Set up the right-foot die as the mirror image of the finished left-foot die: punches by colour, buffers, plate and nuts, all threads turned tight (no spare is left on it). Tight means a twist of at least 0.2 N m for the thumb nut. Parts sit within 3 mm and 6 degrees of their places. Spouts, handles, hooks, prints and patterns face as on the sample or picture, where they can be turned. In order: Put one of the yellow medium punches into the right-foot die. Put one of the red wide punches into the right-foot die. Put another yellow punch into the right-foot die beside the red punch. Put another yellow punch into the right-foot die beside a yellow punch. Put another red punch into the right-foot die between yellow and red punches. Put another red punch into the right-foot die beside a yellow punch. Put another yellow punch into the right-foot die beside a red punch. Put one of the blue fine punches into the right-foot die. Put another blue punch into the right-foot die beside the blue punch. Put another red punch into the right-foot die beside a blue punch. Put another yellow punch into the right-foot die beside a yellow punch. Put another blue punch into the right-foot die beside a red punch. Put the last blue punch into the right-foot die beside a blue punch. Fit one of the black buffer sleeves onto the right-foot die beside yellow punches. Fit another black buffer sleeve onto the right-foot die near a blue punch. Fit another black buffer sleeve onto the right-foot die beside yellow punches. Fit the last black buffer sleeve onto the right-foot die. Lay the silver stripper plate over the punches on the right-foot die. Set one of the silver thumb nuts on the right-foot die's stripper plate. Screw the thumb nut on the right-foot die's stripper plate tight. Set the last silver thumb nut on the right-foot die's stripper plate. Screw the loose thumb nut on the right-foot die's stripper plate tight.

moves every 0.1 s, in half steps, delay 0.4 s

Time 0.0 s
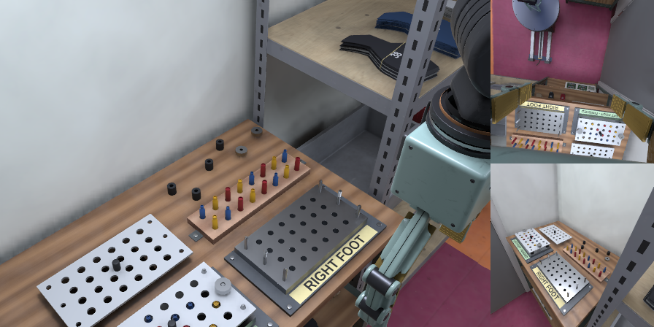C542 R555634347500600500430500429176e646474337

hold
B504500497
B515500489
B530500478
B543500468
B552501461
B555503459
B553505460
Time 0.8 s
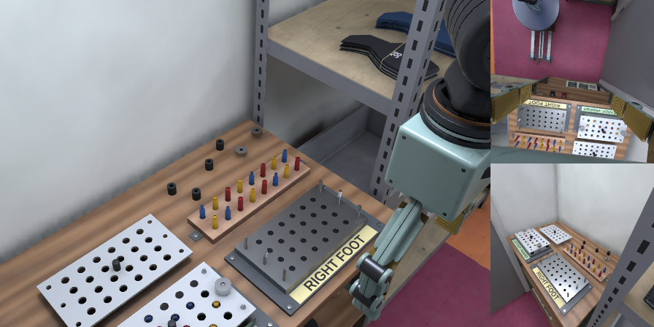C542 R552634357500600501427500431176e642473344

B546505464
B536505472
B523504482
hold
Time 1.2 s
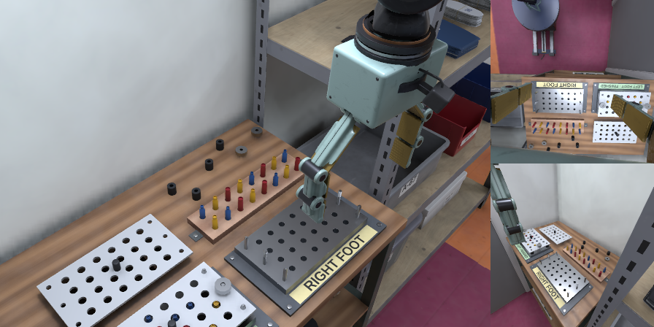C542 R541634396500600500420500440176e629474373

hold
hold
hold
hold
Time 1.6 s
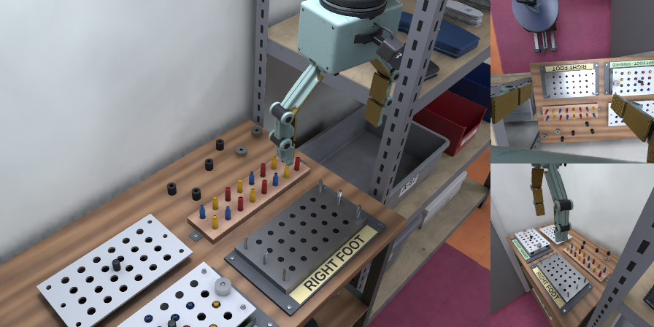C542 R537634415500600499416500445176e623474387

hold
hold
R498502501500500500460
R489508506500500500460
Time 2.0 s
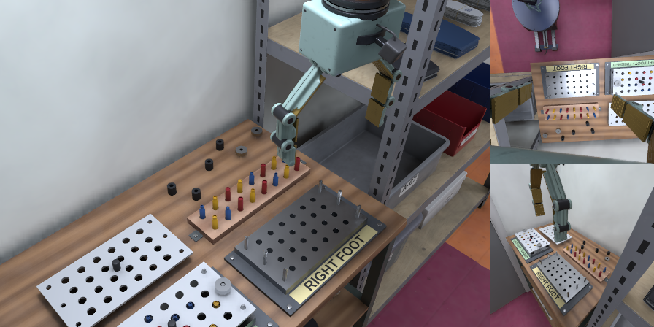C542 R537634414500600500416500445176e623474386

R476518511500498500460
R456536522500496500500
R438552531500494500460
R427562537501492502460
R424564539501492502460
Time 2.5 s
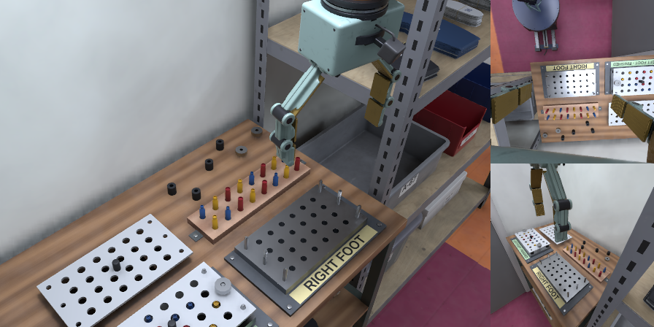C542 R536635414500600500417500445172e621476387

R424564539501492504460
R420564540501492504460
R421564539501492504460
R421564539501490504460
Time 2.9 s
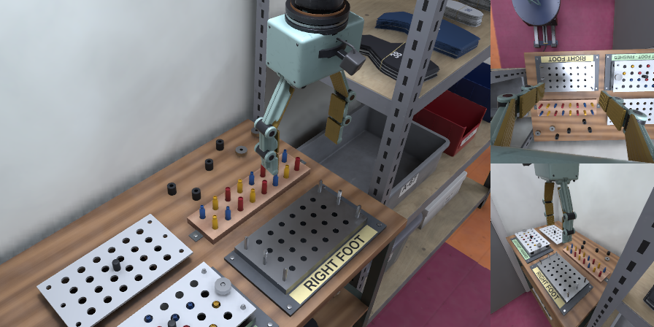C542 R522646421502600500419501441116e606490393

R423568537502490506460
R424570536502492506469
R430576534504492505500
R438582531504492505500
